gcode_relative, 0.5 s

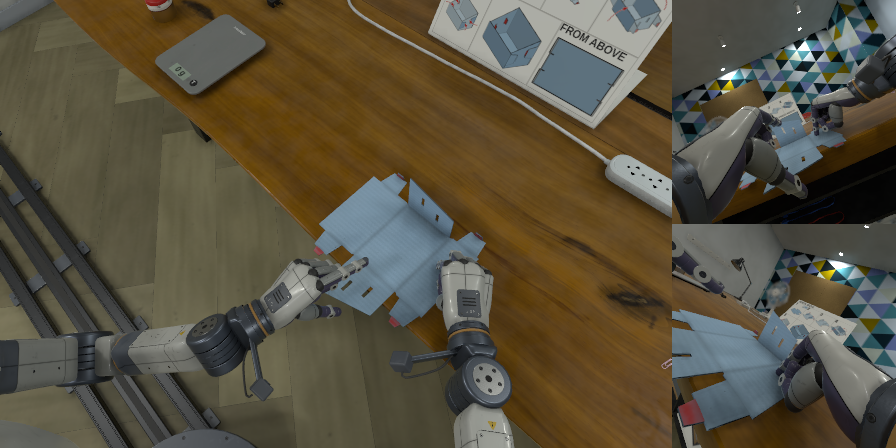R 695 -80 10, 41 53 -74, 61 45 65, 0, tips 21 44 80, 17 48 125, 6 43 74, -10 40 66, -22 39 60. L 554 1 37, 77 -29 -57, -60 0 -80, 71, tips 15 12 123, 15 -104 124, 6 -44 74, -10 -40 66, -21 -39 60. Camera 394 -230 758, 28 40 -87, 72 -69 -9

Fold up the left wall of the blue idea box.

T1 G91 G1 X-0.2 Y0.0 Z-7.0 A0.0 B-0.2 C0.0 S0.0
T2 G91 G1 X21.0 Y0.0 Z22.4 A0.0 B0.0 C0.0 S71.6
